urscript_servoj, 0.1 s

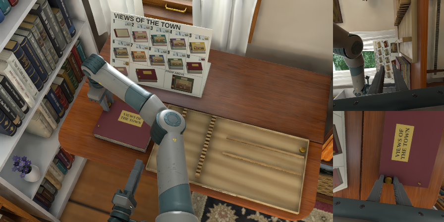R joints 78 19 -64 60 -111 102 165, 773 -167 61, 0 0 -100, -77 63 0, 30. L joints 19 2 -74 123 -42 -57 -39, 462 -212 94, 80 -60 1, -3 -6 -100, 24. Torso joints 573. Base. Camera -27 -204 1305, 48 -12 -87, -32 -94 -4
servoj([1.3659, 0.3328, -1.1217, 1.0406, -1.9326, 1.7762, 2.8799]) # right
rq_move(195) # right
servoj([0.3327, 0.0363, -1.2892, 2.1447, -0.7271, -0.9968, -0.6796]) # left
rq_move(206) # left
set_torso([0.573])
set_base([0.000, 0.000, 0.0000])

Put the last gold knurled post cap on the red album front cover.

servoj([1.3770, 0.3359, -1.1200, 1.0443, -1.9263, 1.7891, 2.8728]) # right
set_base([0.000, 0.000, 0.0001])
